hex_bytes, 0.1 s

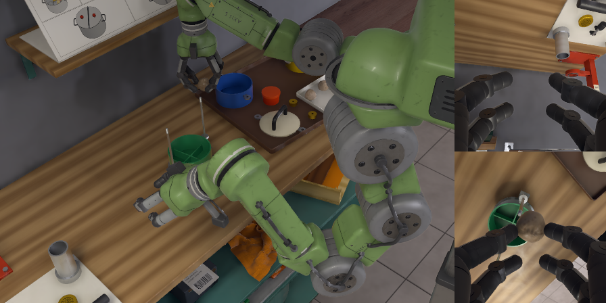R -110 756 1100, 1 100 0, 99 -1 -11, 25, tips 18 -19 147, 18 22 147, -18 17 146, -18 -17 146. L -176 721 676, -63 67 41, -54 0 -84, 35, tips 18 26 147, 18 -26 146, -18 -26 146, -18 26 146. Base. Camera 997, -4 67 74, 100 6 0

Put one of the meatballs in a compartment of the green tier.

79874C8AB8077FD76CEC2800800800800800800800800800800800800801806802800800800B6D800800800800800800800800800800800800800800800
